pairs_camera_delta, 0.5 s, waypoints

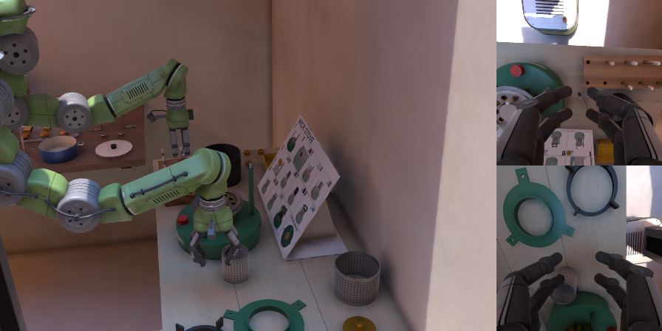R -81 225 1413, 2 88 48, -100 4 -2, 46, tips 18 -31 147, 18 31 147, -18 31 146, -18 -31 146. L -214 -48 1806, 3 88 48, -19 -47 86, 20, tips 18 18 146, 18 -18 146, -18 -18 146, -18 18 146. Base. Camera 1034, -2 -88 -48

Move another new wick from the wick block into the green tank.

R: position x=+0 y=+0 z=+0 grip=-1 thumb thumb_x=+0 thumb_y=+0 thumb_z=+0 index index_x=+0 index_y=+0 index_z=+1 middle middle_x=+0 middle_y=+0 middle_z=+0 ring ring_x=+0 ring_y=+0 ring_z=+0 | L: position x=-44 y=+53 z=+119 rotation rx=+0.7 ry=+1.8 rz=+1.0 grip=+1 thumb thumb_x=+0 thumb_y=-1 thumb_z=+0 index index_x=+0 index_y=+0 index_z=+0 middle middle_x=+0 middle_y=+0 middle_z=+0 ring ring_x=+0 ring_y=+0 ring_z=+0 | base forward=+0 left=+0 turn_left=+0.0
